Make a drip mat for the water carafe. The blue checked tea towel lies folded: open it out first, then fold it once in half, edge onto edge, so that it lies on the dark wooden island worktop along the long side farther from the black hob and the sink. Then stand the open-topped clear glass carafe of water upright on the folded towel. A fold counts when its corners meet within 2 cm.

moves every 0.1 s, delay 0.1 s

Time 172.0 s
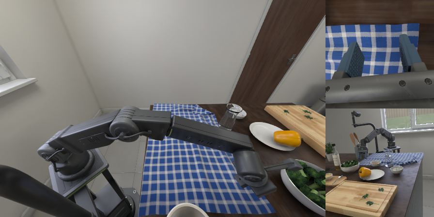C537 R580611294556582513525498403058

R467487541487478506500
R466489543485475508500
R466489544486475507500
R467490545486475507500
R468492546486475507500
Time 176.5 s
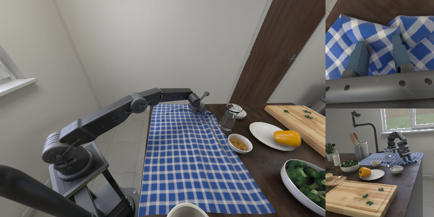C537 R566624405542577547575500433040

R500504500500500501490
R499503500499500500490
hold
hold
R500504499500500500490
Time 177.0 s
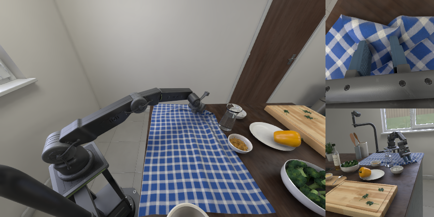C537 R566624405542578547574500433031

R500504499500500501490
R500503499499499501490
R500503499499499500490
R500503499500500500493
R500503499500500500494
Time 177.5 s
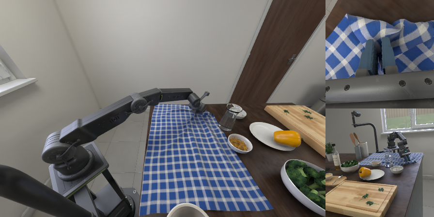C537 R566624405542577547574500433003

R499504500
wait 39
R500500501500500500500
R502494502502500499500
R503492503
R502494501501500499500
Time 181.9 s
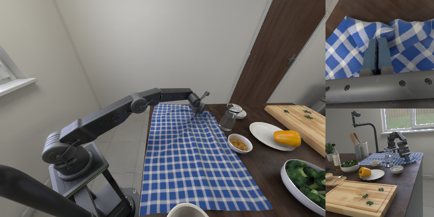C537 R567622405543576548574500433003

hold
R500500500
hold
hold
R503494503503500497500
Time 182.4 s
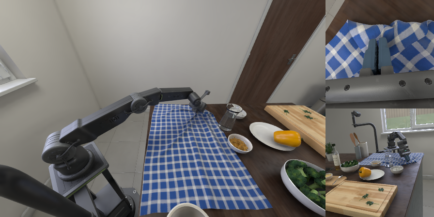C537 R567622406544576549574500433003

R507488505506500495500
R508486505507500494500
R507489504505500495500
R503494502503500497500
hold
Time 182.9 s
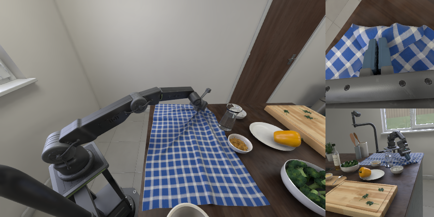C537 R570616408549568555574500433003

hold
R501499500
hold
R500500500
hold
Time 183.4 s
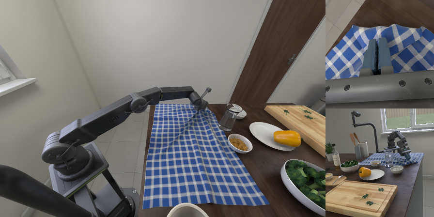C537 R570616408549567555574500433003

hold
hold
R500500500500500500509
hold
hold
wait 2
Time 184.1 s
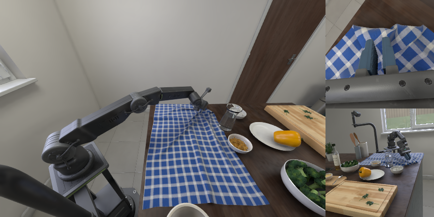C537 R570616408549567555574500433012

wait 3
R490498496497489502518
R480496492494479503524
R477496490492475501500
R478500492489475498500
R484501493486479492500
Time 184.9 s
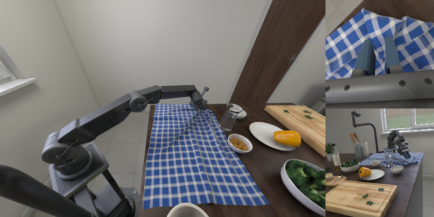C537 R562615405532573560590496456029

R490501495484482486500
R493502496483483482500
R493502495482484481500
R493502496482484481500
R493502497483484482500
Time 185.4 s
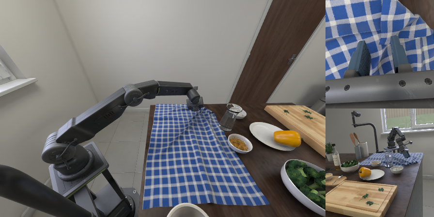C537 R557616402536580547592462493036

R493503497483484482500
R493502497483484481500
R493502497483484481500
R493502497484486483500
R496502498490491489500
